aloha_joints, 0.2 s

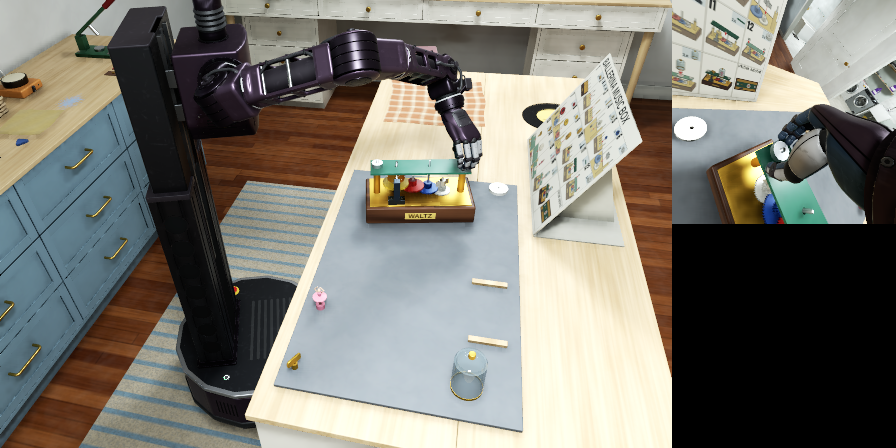R joints 117 24 -136 82 85 -78 119, 598 -224 1022, 0 0 -100, 41 -91 0, 33, tips 13 16 104, 17 62 105, 3 63 105, -11 62 102, -23 64 91. Torso joints 678. Base. Camera 245 -1234 1704, 4 77 -64, 99 -9 -5
[2.040, 0.417, -2.365, 1.434, 1.490, -1.366, 2.081, 0.42, 0.013, 0.016, 0.104, 0.017, 0.062, 0.105, 0.003, 0.063, 0.105, -0.011, 0.062, 0.102, -0.023, 0.064, 0.091, 0.678, 0.000, 0.000, 0.000]

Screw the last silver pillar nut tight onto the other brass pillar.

[2.073, 0.583, -2.329, 1.626, 1.283, -1.168, 1.787, 0.41, 0.013, 0.016, 0.104, 0.018, 0.062, 0.105, 0.003, 0.063, 0.105, -0.011, 0.063, 0.102, -0.024, 0.064, 0.091, 0.677, 0.000, 0.000, 0.000]
